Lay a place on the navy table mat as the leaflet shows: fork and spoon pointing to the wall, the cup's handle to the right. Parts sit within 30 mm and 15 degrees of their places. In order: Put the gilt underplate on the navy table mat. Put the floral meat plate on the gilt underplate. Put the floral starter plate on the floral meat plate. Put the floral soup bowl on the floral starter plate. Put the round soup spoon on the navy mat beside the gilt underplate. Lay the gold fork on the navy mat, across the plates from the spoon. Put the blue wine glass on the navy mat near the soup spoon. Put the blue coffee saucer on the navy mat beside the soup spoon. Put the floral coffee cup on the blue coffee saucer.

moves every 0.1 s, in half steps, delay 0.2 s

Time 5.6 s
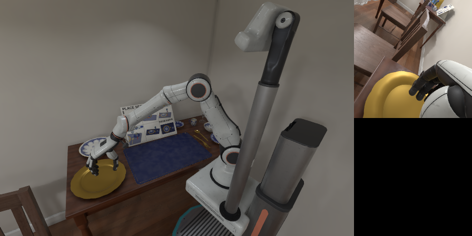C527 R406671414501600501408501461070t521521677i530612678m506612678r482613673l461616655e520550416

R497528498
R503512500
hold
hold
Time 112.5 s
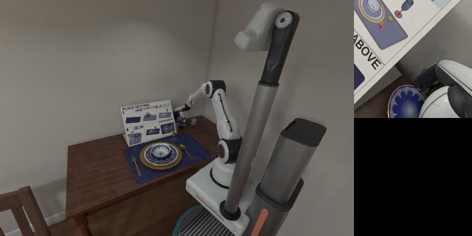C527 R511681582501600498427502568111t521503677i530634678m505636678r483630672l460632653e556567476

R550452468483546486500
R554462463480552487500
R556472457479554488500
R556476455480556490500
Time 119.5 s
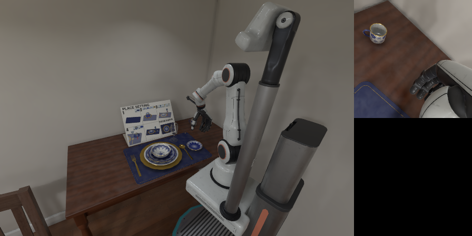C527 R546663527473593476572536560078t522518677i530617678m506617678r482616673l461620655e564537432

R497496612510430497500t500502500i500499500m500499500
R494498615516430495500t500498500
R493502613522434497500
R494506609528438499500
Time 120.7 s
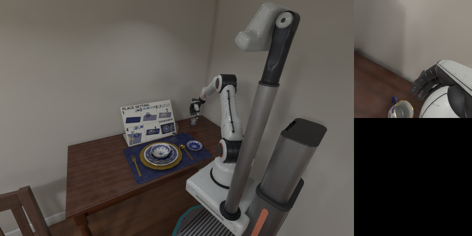C527 R547667589502600498462503593076t521518677i530615678m506615678r482616673l461619655e567556468

hold
hold
hold
hold
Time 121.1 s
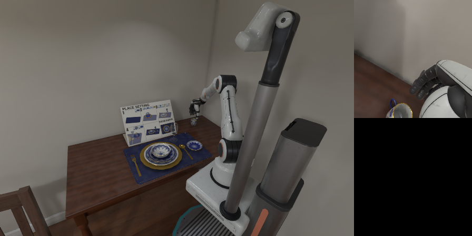C527 R546668590500600500461500592076t521518677i530615678m506615678r482616673l461619655e568558469

R498498496
R498498496
hold
R500498497
hold
R500498497
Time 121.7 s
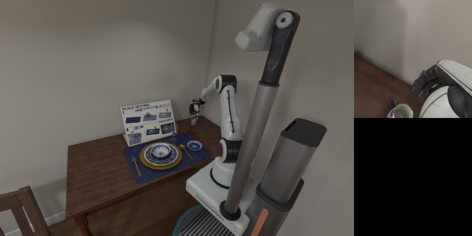C527 R546668590500600500461500592076t521518677i530615678m506615678r482616673l461619655e568557469

R500506497500498500500
R500516500500496500500
R502532501500494500500
R502544501
R500550500502498501500
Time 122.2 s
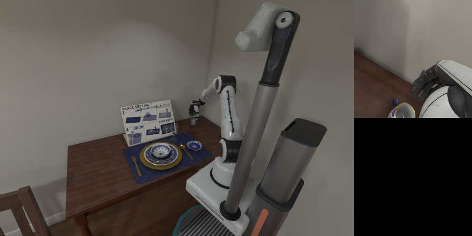C527 R546671590500600500459500591076t521518677i530615678m506615678r482616673l461619655e568559470

R500542497
R501528496
R500512497
R500504497
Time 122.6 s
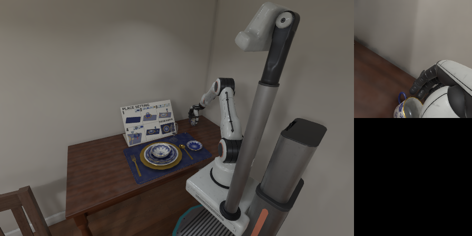C527 R546681590500600500458500591076t521518677i530615678m506615678r482616673l461619655e568563474

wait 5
R501496498
hold
hold
hold
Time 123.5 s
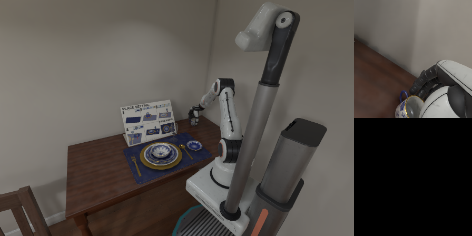C527 R546682591500600500458500591076t521518677i530615678m506615678r482616673l461619655e568563474

Rt500504500i500496500m500495500r500496500l500496500
Rt500510500i500490500m500490500r500490500l500491500
Rt500512500i500488500m500488500r500488500l500489500
Rt500511500i500488500m500488500r500488500l500489500
Rt500504500i500494500m500495500r500494500l500490500
Rt500495500i500495500m500499500r500495500l500496500
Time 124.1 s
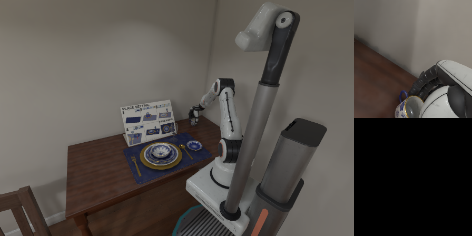C527 R546682591500600500458500591058t522527677i530606678m506605678r482607673l461610655e568563474

Rt500503499i500498499m500499499r500495500l500496500
Rt501511498i500497499m500497499
Rt501516498i500494499m500496499
Rt501513498i500492499
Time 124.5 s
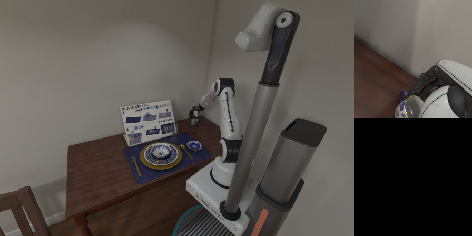C527 R546682591500600500458500591051t521528677i530599678m506600678r483598673l461601655e568563474

Rt500513498i500490498m500494499r500498500l500498500
Rt500513498i500489498m500493499l500497500
Rr500498500
Rt501514497
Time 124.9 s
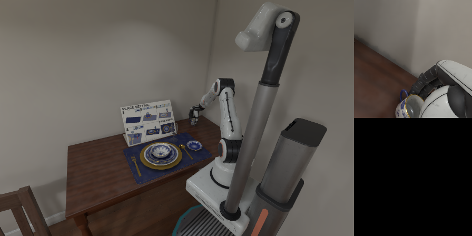C527 R546682591500600500458500591047t522531676i530600678m505600678r483595673l461599655e568563474

hold
R500496497
R500488497
R501474493498500499500
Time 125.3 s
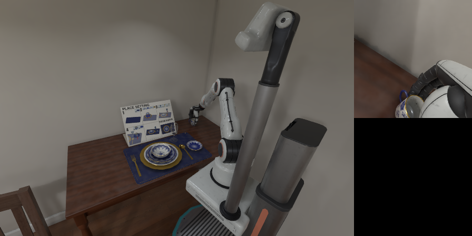C527 R546682591500600500458500591047t521531676i530599678m505599678r483594673l461597655e568563474

R499456482492504497500
R495444464485510493500
R493444441477516490500
R495452425470524489500
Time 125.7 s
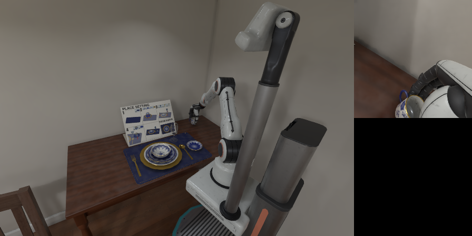C527 R546677589501600498459502591047t521531676i530599678m505599678r483594673l461597655e568561472

R496462411467536490500
R499472400469546491500
R499480400475552493500
R501486404481554498500
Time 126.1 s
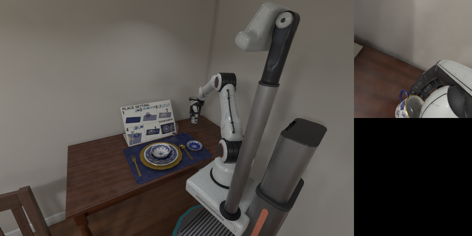C527 R545667572504597478478523595047t521531676i530599678m505599678r483593673l461597655e565553463

R500492409487556500500
R501494414491558498500
R501496420497560498500
R502498426500560497500
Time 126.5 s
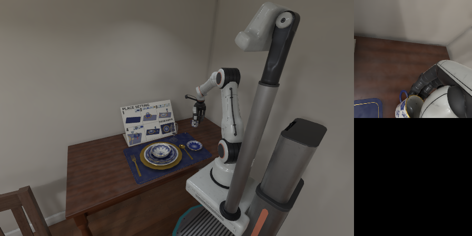C527 R544664551492594466518535592047t521531676i530599678m505599678r483593673l461597655e563545451

R501500427501558496500
R500502432502558494500
R499502433503560492500
R498502435505558491500
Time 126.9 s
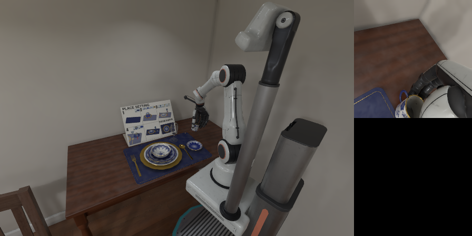C527 R543664535478594474557534575047t521531676i530599678m505599678r483593673l461597655e563539438

R497504439504558488500
R496506444503558487500
R495508445501558486500
R495510448499558484500
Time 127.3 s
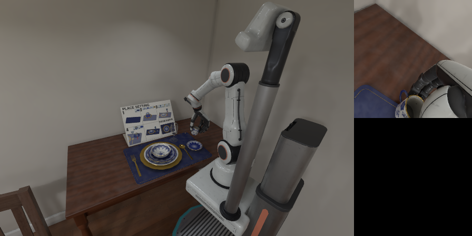C527 R542665522476597490587526543047t521531676i530599678m505599678r483593673l461597655e562536430

R495512451498558483500
R494514452496556482500t502515497i499491498
R494520455495554484500
R495530461494552485500
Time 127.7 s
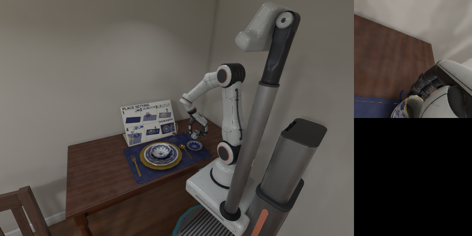C527 R541667511486599501599514500047t521531676i530599678m505599678r483593673l461597655e557538432

R497538472494540488500
R498544480495526491500
R500540487495512496500
R501530496497504500500m501494497
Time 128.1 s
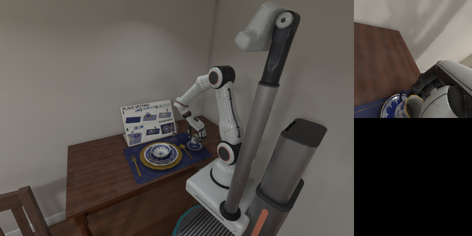C527 R540673504498600502593502464047t522531676i530599678m505599678r483593673l461597655e550542441

R501516498
R501508498
hold
hold
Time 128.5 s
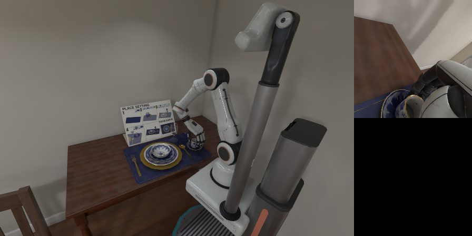C527 R540680502500600500591500458047t522530676i530599678m506598677r483593673l461597655e547545446

R501498498
hold
hold
hold
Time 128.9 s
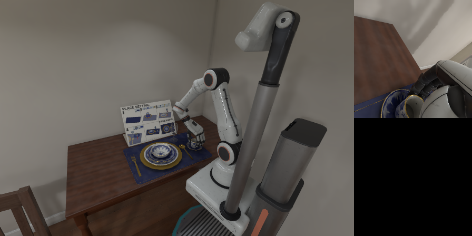C527 R540680502500600500591500458047t522530676i530599678m506598677r483593673l461597655e547545446

R500500500t501513498i499493499m500495499
Rt500505500i500497500m500498500
Rt500499500i500501500m500501500
Rt500499500r500501500l500501500
Rt500499500i500502500m500502500r500503500l500503500
Rt500498500i500502500m500502500r500504500l500504500
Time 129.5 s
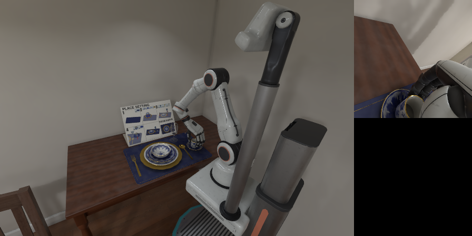C527 R540680502500600500591500458050t522529677i530600678m506599677r483594673l461597655e547546446

Rt500496500i500505500m500505500r500506500l500506500
Rt500492500i500510500m500510500r500514500l500514500
Rt500494500r500514500l500514500
Rt500497500r500510500
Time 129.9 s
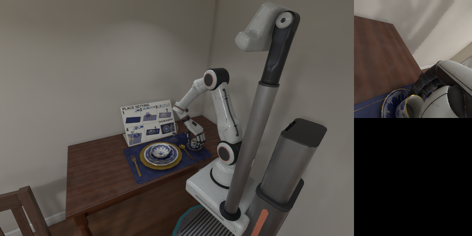C527 R540680502500600500591500458057t522526677i530604678m506604677r483600673l461603655e547546446

Rm500502500
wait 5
R503500500
hold
R503500500
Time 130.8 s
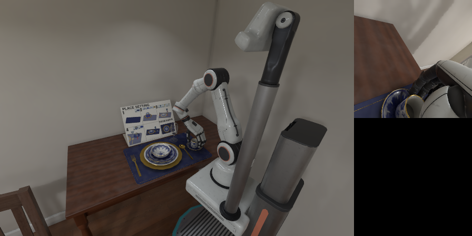C527 R540680502500600500591500458069t521521677i530611678m506611678r482612673l460615655e547546446

hold
hold
R501492498t500499500i500502500m500501500r500501500l500502500
R501480498t500494500i500507500m500507500r500507500l501506500
R503462500t500488500i500512500m500512500r500512500l501509500
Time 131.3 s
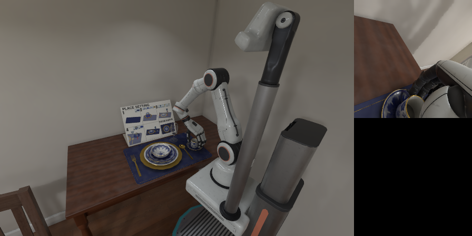C527 R540680502500600500591500458069t521521677i530611678m506611678r482612673l460615655e547546446

R506448502t500484500i500516500m500516500r500516500l500515498
R520440513t500483500i500517500m500517500r500517500l500515496
R540436526t500483500i500514500m500517500r500516500l499515494
R564438542t501487500i500514500m500517500r500513499l500513494
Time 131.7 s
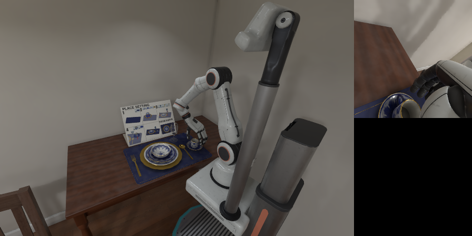C527 R541673502500600500591500458093t521509677i530624678m506624678r482625673l461626655e550543443

R579440554t500487498i500510500m500514500r500511500l500510495
R584444558r500509500l500506497
R581448555i500504499r500506500
R561460542
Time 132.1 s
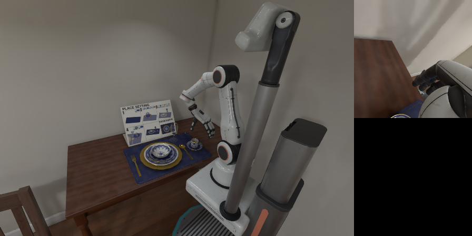C527 R554659511499600500591501458134t522490676i530645678m505646678r482644673l460645647e557540439

R538476527t500499500
R519488512
hold
hold
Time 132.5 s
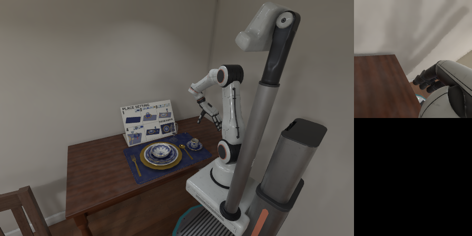C527 R567650520499600499591501458136t521484675i530648677m505649678r482650673l460647646e561540440

hold
hold
hold
hold
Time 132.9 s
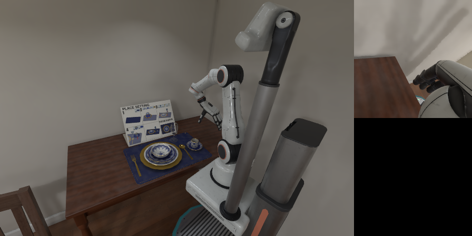C527 R568650520500600500591500458136t521484675i530648677m505649678r482650673l460647646e561540441

hold
hold
hold
hold
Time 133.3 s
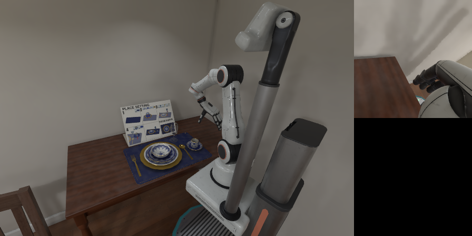C527 R568650520500600500591500458136t521484675i530648677m505649678r482650673l460647646e561540441

hold
hold
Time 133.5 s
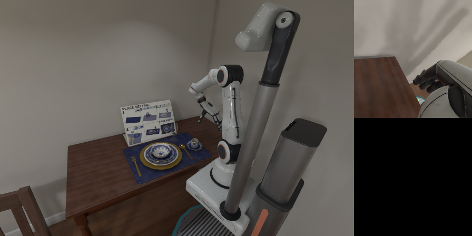C527 R568650520500600500591500458136t521484675i530648677m505649678r482650673l460647646e561540441

hold
hold
hold
hold
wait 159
done
